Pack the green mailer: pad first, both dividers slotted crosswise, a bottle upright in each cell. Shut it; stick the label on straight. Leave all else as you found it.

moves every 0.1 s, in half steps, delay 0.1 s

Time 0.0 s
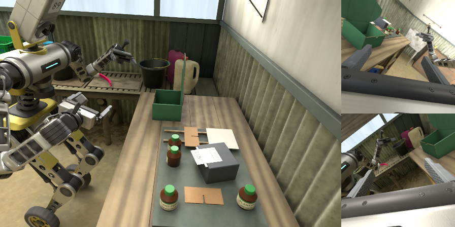C531 R435596423519507598593530480110e365633375 L441598541539507408414468461110e362638587

hold
R500496500 L500496500
R500484500e500484500 L500484500e500484500
R500470500e500468500 L500470500e498468499
R500458500e500458500 L500458500e500458500
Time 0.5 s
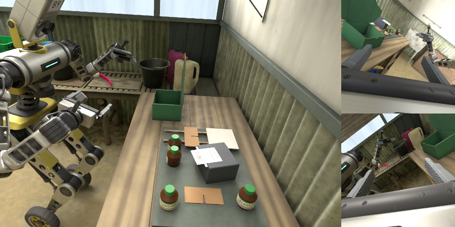C531 R435592423519507598593530480110e366629375 L441594541539507408414468461110e363634587

R500450500e503454497 L500450500e505454504
R500450500e503454497 L500450500e505456504
R500456500e502460501 L500456500e502460501
R500462500e499462502 L500462500e498460499
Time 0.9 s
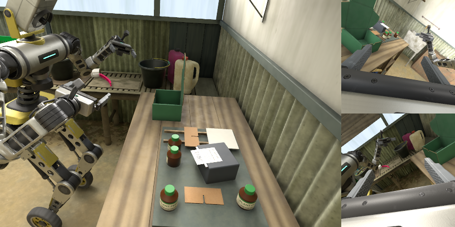C531 R435581423519507598593530480110e366620374 L441583541539507408414468461110e363624588

R500460500e500460500 L500462500e498460499
R500460500e500460500 L500460500e500460500
R500462500e500460500 L500460500e500462500
R500464500e498462499 L500462500e500462500
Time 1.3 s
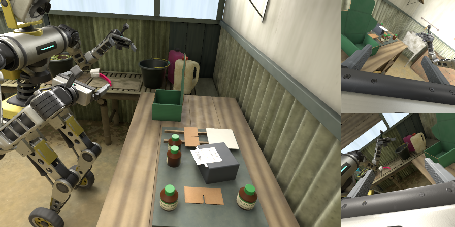C531 R435572423519507598593530480110e366611374 L441574541539507408414468461110e363615588

R500466500e498464501 L500466500e499464498
R500474500e494468505 L500476500e493466494
Re495482503 L500490500
hold
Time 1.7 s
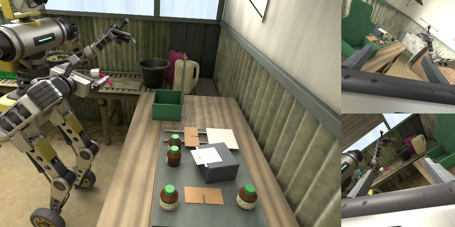C531 R435567423519507598593530480110e365604375 L441569541539507408414468461110e362609587

hold
hold
hold
R496484501513492500500 L513516485508502502491
R489466501525482501497 L528534469515506505471
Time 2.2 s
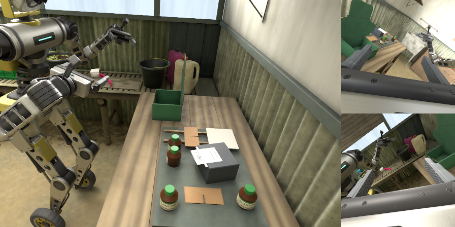C531 R434566423517503599594531483110e366605376 L442571540538509408414468461110e363608588

R483446501539472501500 L543554454526508505500
R477428501554464501495 L551572446536508506477
R475418499562460503500 L554584443546510505500
R479414494567458505500 L553592447551510503481
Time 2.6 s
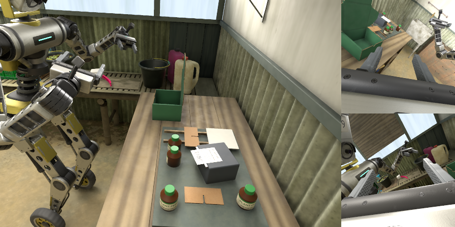C531 R430553423496472596594532513105e375608384 L451583530532530410412473460059e374599595

R492418483571460506500 L547588462552506501500
R510426472571466513495 L540580478551504498488
R536438456571472521500 L532566491545502496500
R558450444571478527497 L525552499537500496494
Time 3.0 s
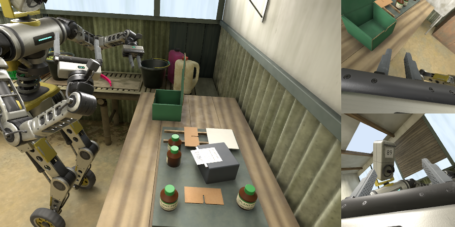C531 R432535417477422558580518557100e384613400 L462603522528564429410492457028e389585601

R579464438571484535500 L520538504528500498500
R596478434567488542497 L513526506520500497500
R609500440561492549500 L507512504511500497500
R619520449553496555496
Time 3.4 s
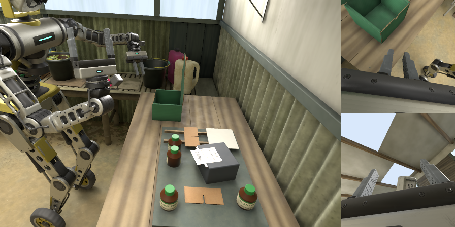C531 R452530403501400510570508571094e389615416 L465609523529574440410500456022e393582601

R629542459545500561500
R633560466537504565496
R630576476530506567500
R623588486522504569496
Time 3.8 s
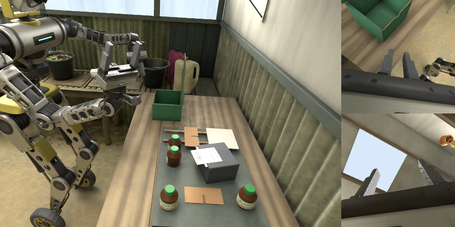C531 R477540396540410483565515574086e391614426 L465609523529574440410501456022e394582601

R612598495512504572500
R602606499505504576493
R590612507493502579500
R575612514481496578492
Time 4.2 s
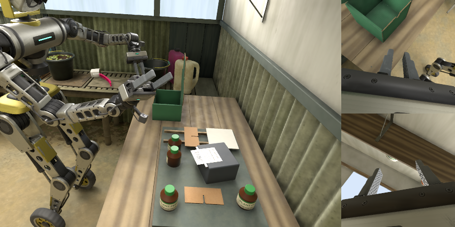C531 R504565396584452476548546575075e391614427 L465609523529574440410501456022e394582601

R553596520468488574500
R529574523459480567493
R500554529450472558500e479454331
R477538535446462549494e477426331
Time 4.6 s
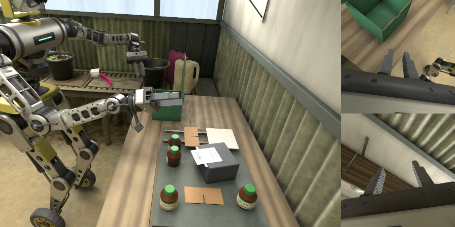C531 R511581401599490493512576563060e388609400 L465609523529574440410500457022e394582601

R454534536443456544500e472402340
R434538533441454543494e468388361
R417542526440454541500e463390391
R404544516439454538496e461406420
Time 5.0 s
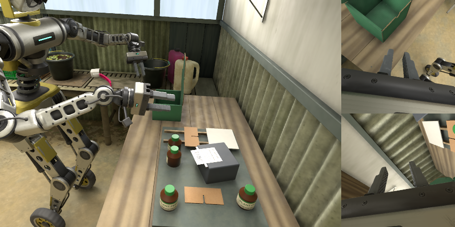C531 R498590410592531523465592517048e382588371 L465609523529574440410500457022e394582601

R394544500437454538500e459424440
R387544488435456537496
R385538473430460532500
R389530459428462527496
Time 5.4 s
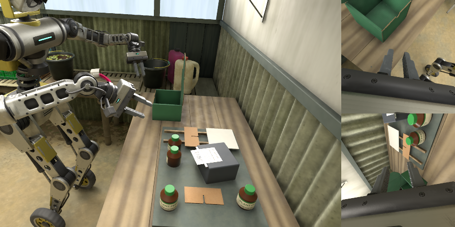C531 R474599408571566525445574461040e373574361 L465609523529574440410500457022e394582601

R398516449427464520500
R410504444425466513497
R426490447430468504500
R445478455436470498500
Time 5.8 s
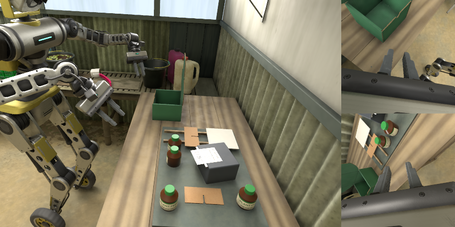C531 R455600398559580501455534418033e364566356 L465609523529574440410500457022e394582601

R459476463447474495500
R471478473457478496497
R479480479468484497500
R486486485476488495500
